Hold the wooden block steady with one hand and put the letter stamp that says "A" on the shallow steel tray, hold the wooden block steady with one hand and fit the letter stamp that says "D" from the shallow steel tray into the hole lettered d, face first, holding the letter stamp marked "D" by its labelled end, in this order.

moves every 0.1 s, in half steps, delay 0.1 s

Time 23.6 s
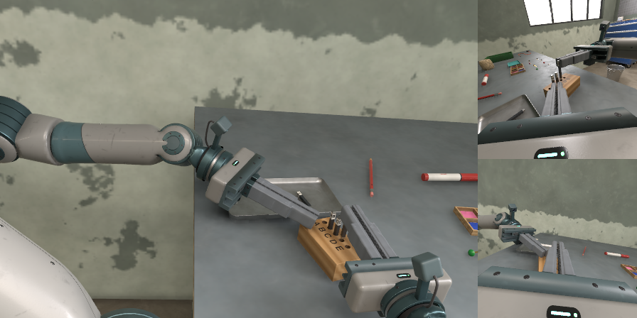C528 R555598404480495598598500520005e484594323 L545609412589524461459500409004e401598450

R497508501
R497510501
R497510501
R497512501
R497512501
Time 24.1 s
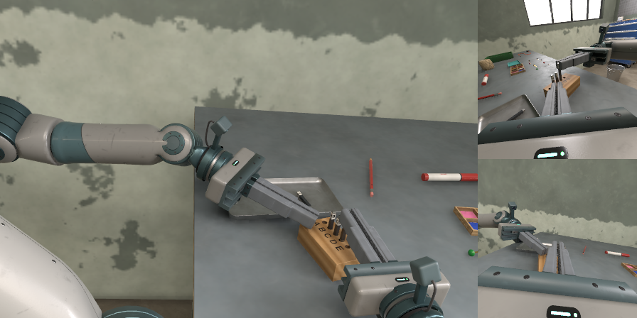C528 R555600404480495598598500520005e484594324 L545609412589524461459500409004e401598450

R497514501
R497510501
R497510501
R498510499
R498510499
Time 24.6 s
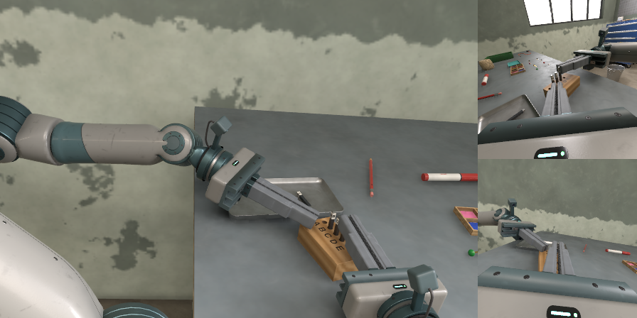C528 R555603405480495598598500520005e485594325 L545609412589524461459500409004e401598450

R497510501
R497508501
R497504501
R498502499
hold
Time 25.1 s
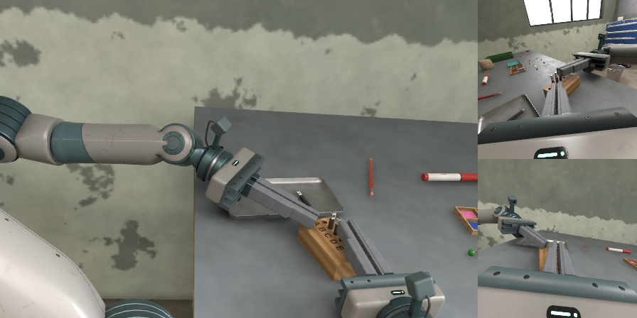C528 R555605405480494598598500520005e485594326 L545609412589524461459500409004e401598450

hold
R497498501
hold
hold
hold
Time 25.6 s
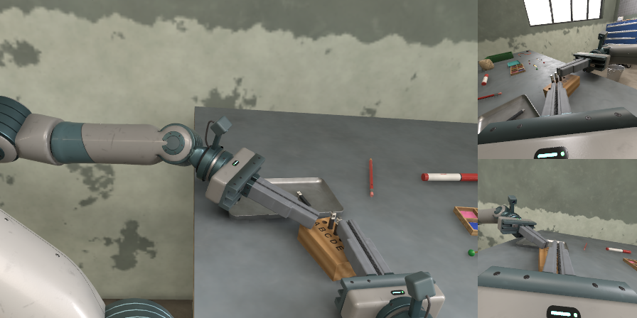C528 R555605405480495598598500520005e485594326 L545609412589524461459500409004e401598450

R498498499500500500512
hold
hold
R497496497
R497494495
R499486489
